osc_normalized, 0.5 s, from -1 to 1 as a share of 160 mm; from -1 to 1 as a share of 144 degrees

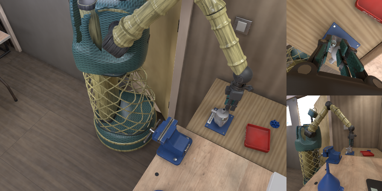R 720 -346 115, 0 0 -100, 4 -100 0, 24. Base. Camera 468 -1265 1199, -15 62 -77, 97 23 0

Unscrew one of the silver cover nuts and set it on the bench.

[0.001, 0.005, -0.072, 0.001, 0.002, -0.003, 0.57, 0.000, 0.000, 0.000]
